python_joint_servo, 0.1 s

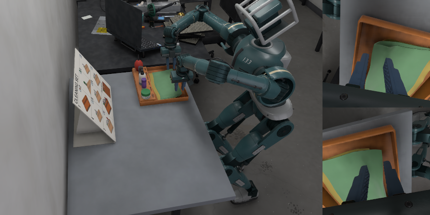R joints 99 72 -98 115 -79 82 -49, 395 -291 49, -1 19 -98, -100 -1 1, 26. L joints 115 2 -115 95 -63 54 -8, 395 -91 49, 1 -20 -98, 100 2 1, 26. Torso joints 267. Base. Camera 779 1198 1107, -16 -73 -67, -98 20 2
right.servo_j([1.728, 1.263, -1.716, 2.006, -1.373, 1.433, -0.850])
right.gripper.move(0.026)
left.servo_j([2.011, 0.040, -2.010, 1.662, -1.107, 0.948, -0.137])
left.gripper.move(0.026)
torso.move(0.267)
base.move(0.000, 0.000, 0.000)

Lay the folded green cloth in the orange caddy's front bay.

right.servo_j([1.822, 1.278, -1.725, 2.028, -1.317, 1.493, -0.833])
right.gripper.move(0.066)
left.servo_j([2.063, 0.059, -1.963, 1.685, -1.068, 0.996, -0.128])
left.gripper.move(0.066)
